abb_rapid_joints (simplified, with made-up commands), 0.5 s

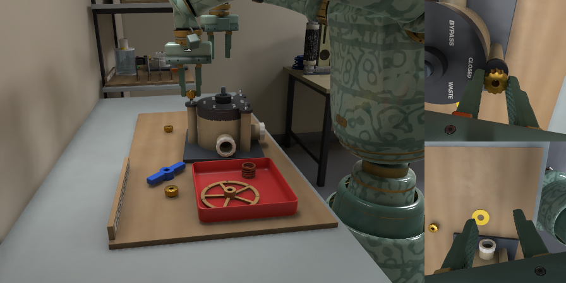R joints 124 56 -103 114 -112 110 97, 461 -261 220, 0 0 -100, -97 -24 0, 44. L joints 118 1 -115 63 145 -91 163, 573 -4 165, -1 -1 -100, 99 -16 -1, 27. Torso joints 252. Base. Camera 621 858 372, -11 -92 -37, -99 12 -2
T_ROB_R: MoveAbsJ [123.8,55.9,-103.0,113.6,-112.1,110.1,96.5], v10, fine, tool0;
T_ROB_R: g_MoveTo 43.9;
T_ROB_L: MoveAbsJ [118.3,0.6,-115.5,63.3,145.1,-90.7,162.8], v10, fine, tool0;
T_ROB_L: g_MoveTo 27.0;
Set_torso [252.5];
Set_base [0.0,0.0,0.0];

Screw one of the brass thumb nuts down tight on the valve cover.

T_ROB_R: MoveAbsJ [123.8,55.9,-103.0,113.5,-112.1,110.1,96.5], v10, fine, tool0;
T_ROB_L: MoveAbsJ [112.8,2.1,-108.1,63.4,138.1,-95.5,132.2], v60, fine, tool0;
T_ROB_L: g_MoveTo 0.0;
